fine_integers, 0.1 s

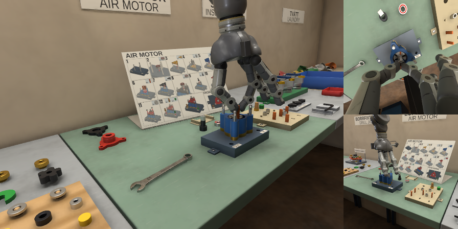R 487 -29 113, -6 -9 -99, -47 -88 10, 0, tips 0 -12 175, 30 97 176, 0 9 178, -30 96 176. Base. Camera 180 424 250, 76 -58 -28, -62 -78 -7
48697,-2931,11291,29514,-7384,-489,0,0,-1227,17518,3034,9715,17573,0,919,17754,-3034,9553,17632,0,0,0

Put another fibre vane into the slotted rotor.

48707,-2931,10784,29513,-7421,-477,57,0,-130,17001,3034,9749,17555,0,-962,16852,-3034,9601,17572,-1,0,-2
